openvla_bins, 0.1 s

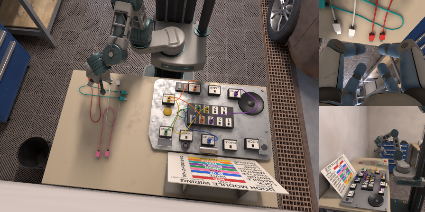R -299 -153 1069, -29 1 96, -79 -56 -23, 42, tips 0 -31 157, 31 0 157, 0 30 158, -30 0 158. Base. Camera 1074, 1 -38 -93

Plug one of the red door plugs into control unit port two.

122 126 142 141 136 132 68 128 128 128 128 128 128 128 128 128 128 128 128 128 128 128
